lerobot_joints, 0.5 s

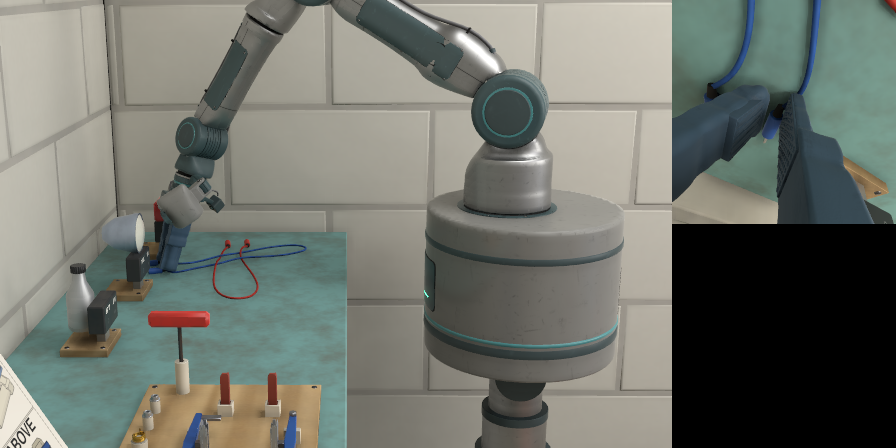R joints 10 51 97 33 20 -68, 664 -69 19, 27 14 -95, -46 89 0, 13. Torso joints 257. Base. Camera 199 1621 552, 8 -96 -26, -100 -8 0
{"j1.pos": 10.4, "j2.pos": 51.4, "j3.pos": 96.9, "j4.pos": 32.8, "j5.pos": 20.4, "j6.pos": -67.7, "grip.pos": 15, "t1.pos": 256.8, "forward.pos": 0.0, "left.pos": 0.0, "turn_left.pos": 0.0}

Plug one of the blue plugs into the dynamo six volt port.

{"j1.pos": 7.2, "j2.pos": 49.3, "j3.pos": 99.1, "j4.pos": 31.9, "j5.pos": 19.6, "j6.pos": -63.3, "grip.pos": 15, "t1.pos": 256.7, "forward.pos": 0.2, "left.pos": -0.2, "turn_left.pos": 0.0}
